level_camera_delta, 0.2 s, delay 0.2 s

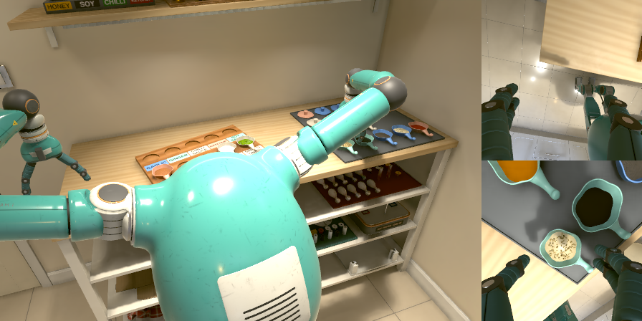R 400 651 1137, -1 100 1, 87 2 -50, 98, tips 0 -58 146, 12 57 146, -12 57 147. L -523 522 695, -1 100 0, 90 0 44, 126, tips 0 75 145, 12 -74 147, -12 -74 147. Base. Camera 1578, -2 56 83, 100 4 0

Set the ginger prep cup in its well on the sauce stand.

R500507501500500500489t500507500i500495500m500495500 B500500500
